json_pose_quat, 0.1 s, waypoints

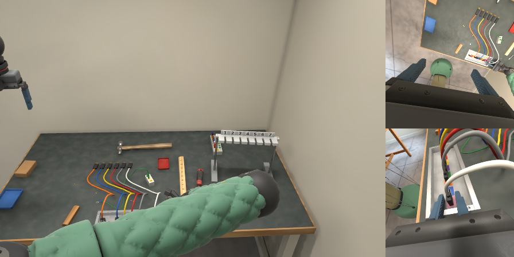R 650 -481 2, 8 82 -57, 100 -9 0, 26. L 758 -30 525, 0 0 -100, 0 -100 0, 110. Camera -152 -491 1003, 82 -15 -56, -16 -99 3
{"right": {"position": [0.650, -0.481, 0.002], "rotation": [0.310, -0.655, -0.598, -0.343], "gripper": 0.026}, "left": {"position": [0.758, -0.030, 0.525], "rotation": [0.001, -1.000, 0.000, 0.001], "gripper": 0.110}}

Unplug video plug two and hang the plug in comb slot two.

{"right": {"position": [0.649, -0.481, 0.003], "gripper": 0.020}, "left": {"position": [0.759, -0.030, 0.525]}}
